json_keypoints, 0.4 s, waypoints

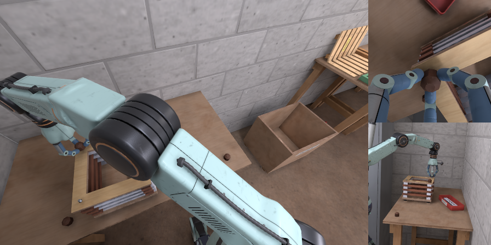R 390 513 194, 1 1 -100, -77 -64 -1, 24, tips 0 -19 146, 17 11 146, -17 11 146. Base. Head -13 53. Camera 47 194 681, 59 -13 -80, -22 -98 0
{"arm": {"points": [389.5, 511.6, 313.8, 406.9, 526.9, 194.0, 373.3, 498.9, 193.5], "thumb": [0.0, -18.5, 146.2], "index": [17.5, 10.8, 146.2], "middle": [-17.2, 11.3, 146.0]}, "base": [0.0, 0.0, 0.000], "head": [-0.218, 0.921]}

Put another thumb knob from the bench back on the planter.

{"arm": {"points": [389.1, 512.2, 306.6, 403.3, 519.4, 186.8, 377.0, 507.3, 186.4], "thumb": [0.0, -8.4, 141.9], "index": [5.2, 4.0, 140.7], "middle": [-4.8, 4.0, 140.5]}, "base": [0.1, 0.2, 0.000]}
